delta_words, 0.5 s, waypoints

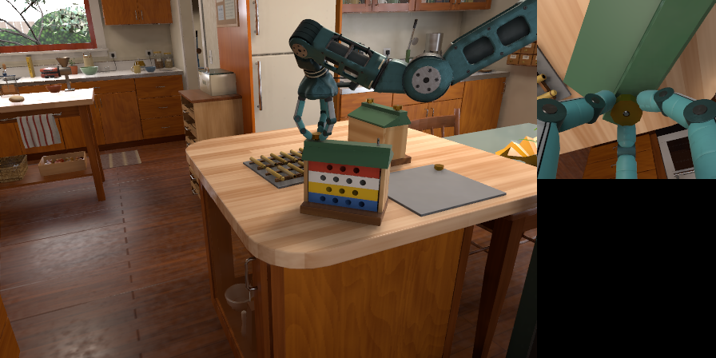R 118 257 961, 0 100 1, -45 1 -89, 24, tips 0 -20 152, 17 10 152, -18 10 152. Base. Camera 1377, -1 37 93, 100 3 0

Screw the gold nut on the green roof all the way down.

R up 2 ccw 39 open 4t500498500i502502501m498501500 B500500500
